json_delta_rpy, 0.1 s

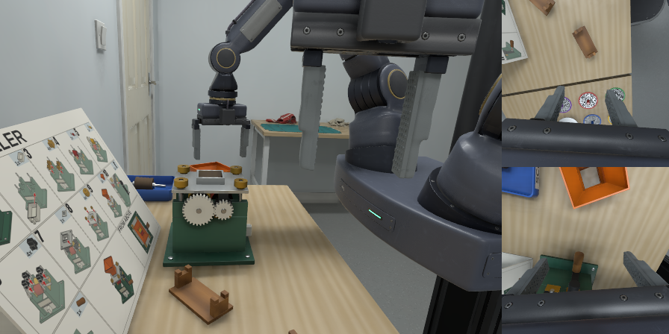R 435 -233 157, 0 0 -100, -96 -28 0, 110. L 374 331 292, 0 0 -100, -96 27 0, 60. Base. Camera 490 552 345, -16 -95 -27, -99 15 6

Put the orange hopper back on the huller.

{"right": {"position": {"x": 2.4, "y": -22.5, "z": -7.1}, "rotation": {"roll": 0.1, "pitch": 0.1, "yaw": 2.3}}}
